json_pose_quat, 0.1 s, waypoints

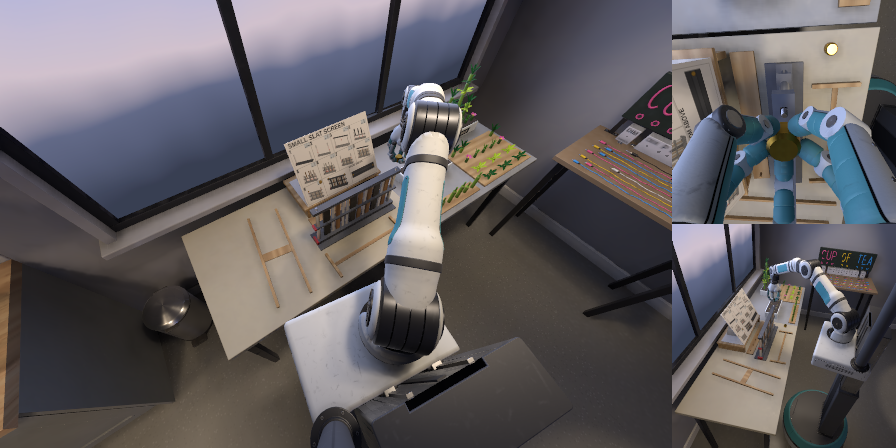R 631 -404 308, 0 0 -100, -68 73 0, 23, tips 0 -20 146, 19 -6 146, 12 16 145, -12 16 145, -20 -7 146. Base. Camera 8 155 1015, 50 -22 -83, -41 -91 0
{"arm": {"position": [0.631, -0.404, 0.308], "rotation": [0.000, -0.365, 0.931, 0.000], "gripper": 0.023, "thumb": [0.000, -0.020, 0.146], "index": [0.019, -0.006, 0.146], "middle": [0.012, 0.016, 0.145], "ring": [-0.012, 0.016, 0.145], "little": [-0.020, -0.007, 0.146]}, "base": [0.000, 0.000, 0.000]}

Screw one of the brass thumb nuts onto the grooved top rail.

{"arm": {"position": [0.630, -0.403, 0.270], "rotation": [0.001, -0.361, 0.933, -0.001], "gripper": 0.009, "thumb": [0.000, -0.014, 0.143], "index": [0.009, -0.005, 0.141], "middle": [0.006, 0.009, 0.141], "ring": [-0.006, 0.008, 0.141], "little": [-0.010, -0.004, 0.141]}, "base": [0.001, 0.000, 0.000]}
